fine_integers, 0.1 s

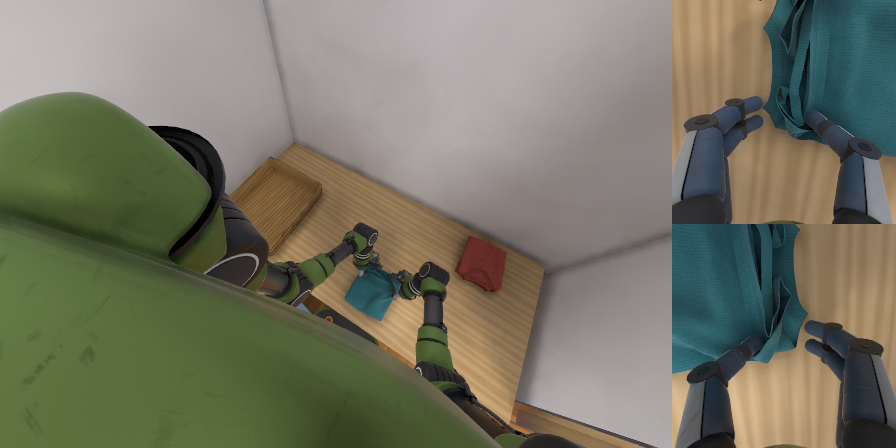R 409 -66 39, 23 30 -93, 97 -1 24, 46, tips 0 -32 145, 12 31 147, -12 31 147. L 411 66 39, 22 -31 -92, -97 2 -24, 47, tips 0 33 145, 12 -31 147, -12 -31 147. Base. Camera 85 35 1021, 38 25 -89, 55 -84 0
40872,-6565,3870,-21234,-21738,-5945,4570,0,-3184,14524,1152,3082,14670,-1151,3109,14667,41069,6598,3908,20804,-22019,5992,4664,0,3265,14544,1151,-3144,14684,-1151,-3075,14659,0,0,0

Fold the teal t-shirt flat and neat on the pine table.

41160,-6540,3900,-21237,-21737,-5969,4650,0,-3206,14527,1152,3094,14663,-1151,3121,14661,41397,6593,3918,20809,-22034,6018,4697,0,3280,14574,1151,-3146,14691,-1151,-3091,14658,19,4,0
